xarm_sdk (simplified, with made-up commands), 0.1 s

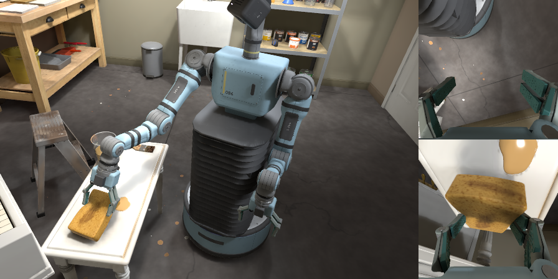R 586 -321 574, 40 -8 -91, -16 97 -16, 89. L 356 212 520, 0 0 -100, 0 100 0, 120. Camera 1087 278 1382, -76 -30 -57, -41 91 7
right.set_servo_cartesian([585.6, -321.0, 573.8, -170.3, 22.0, -167.0])
right.set_gripper_position(631)
left.set_servo_cartesian([356.5, 212.0, 519.9, 180.0, 0.0, -180.0])
left.set_gripper_position(850)

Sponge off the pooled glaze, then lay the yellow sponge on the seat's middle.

right.set_servo_cartesian([578.8, -302.1, 573.6, -170.9, 21.0, -175.2])
right.set_gripper_position(630)
